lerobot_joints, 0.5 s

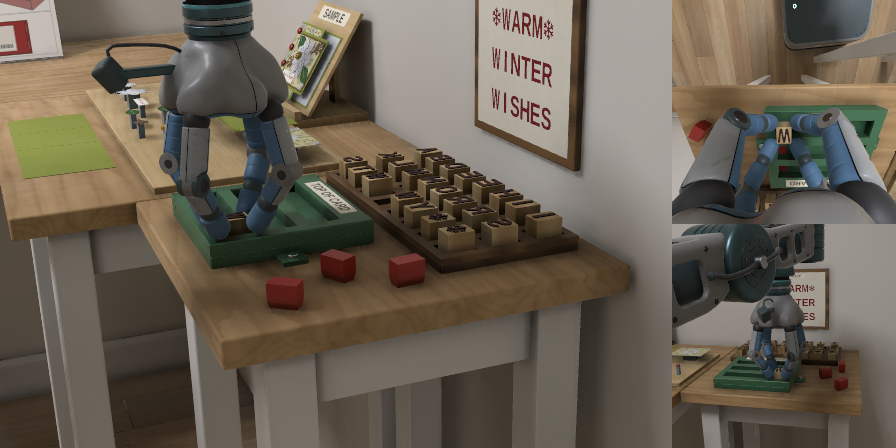R joints 131 -108 73 17 -76 90 13, 431 -251 43, 0 0 -100, 77 64 0, 30, tips 0 -24 157, 24 0 158, 0 24 158, -24 0 157. Torso joints 513. Base. Camera 155 -1108 337, 38 86 -33, 91 -41 -4
{"j1.pos": 130.8, "j2.pos": -107.8, "j3.pos": 72.6, "j4.pos": 17.3, "j5.pos": -76.1, "j6.pos": 90.0, "j7.pos": 13.3, "grip.pos": 18, "thumb_x.pos": 0.0, "thumb_y.pos": -24.3, "thumb_z.pos": 157.5, "index_x.pos": 24.4, "index_y.pos": 0.0, "index_z.pos": 157.7, "middle_x.pos": 0.0, "middle_y.pos": 24.2, "middle_z.pos": 158.0, "ring_x.pos": -24.4, "ring_y.pos": 0.0, "ring_z.pos": 157.3, "t1.pos": 512.6, "forward.pos": 0.0, "left.pos": 0.0, "turn_left.pos": 0.0}

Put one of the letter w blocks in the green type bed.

{"j1.pos": 130.8, "j2.pos": -107.7, "j3.pos": 72.6, "j4.pos": 17.3, "j5.pos": -76.1, "j6.pos": 90.0, "j7.pos": 13.3, "grip.pos": 23, "thumb_x.pos": 0.0, "thumb_y.pos": -27.3, "thumb_z.pos": 156.5, "index_x.pos": 27.4, "index_y.pos": 0.0, "index_z.pos": 156.7, "middle_x.pos": 0.0, "middle_y.pos": 27.5, "middle_z.pos": 157.4, "ring_x.pos": -27.6, "ring_y.pos": 0.0, "ring_z.pos": 157.2, "t1.pos": 512.6, "forward.pos": 0.0, "left.pos": 0.0, "turn_left.pos": 0.0}
